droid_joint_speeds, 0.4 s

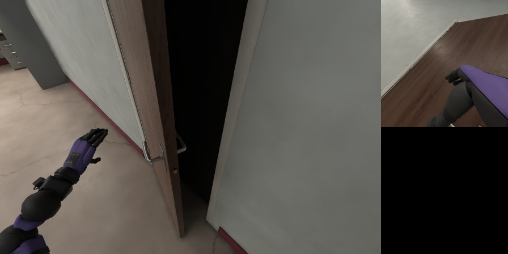R joints -85 26 97 58 -18 -28, 301 584 1092, 70 42 -58, 50 30 81, 93, tips 15 -10 122, 21 103 119, 4 105 123, -13 105 119, -28 102 98. Torso joints 265. Base. Head 44 43. Camera 259 58 1554, 52 51 -68, 70 -71 0

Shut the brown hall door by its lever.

[0.00, 0.00, 0.00, 0.00, 0.00, 0.00, 0.00, 0.000, 0.000, 0.000, 0.000, 0.000, 0.000, 0.000, 0.000, 0.000, 0.000, 0.000, 0.000, 0.000, 0.000, 0.000, -0.088, 0.000, 0.000, 0.000, 0.00, 0.00]
